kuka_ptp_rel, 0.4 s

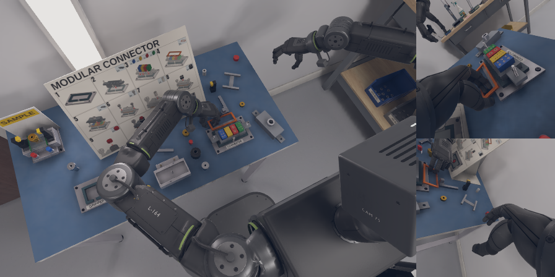R joints 111 68 -121 106 98 -40 -6, 522 -269 977, 0 0 -100, 76 65 0, 52, tips 13 7 104, 20 72 105, 5 72 105, -8 34 56, -18 33 51. L joints 68 34 -85 89 104 -59 -46, 469 43 863, -14 0 -99, 4 100 0, 19, tips 12 -24 104, 20 -55 105, 5 -55 105, -9 -34 56, -18 -33 50. Torso joints 724. Base. Camera 151 245 1711, 30 -19 -94, -44 -90 4

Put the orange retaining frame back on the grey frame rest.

R: GRIP(52.2)
L: GRIP(10.0)
L: SET_thumb({thumb_x 0.2, thumb_y -4.2, thumb_z 0.0})
L: SET_index({index_x 0.5, index_y 5.8, index_z 0.0})
L: SET_middle({middle_x 0.0, middle_y 4.6, middle_z -0.1})
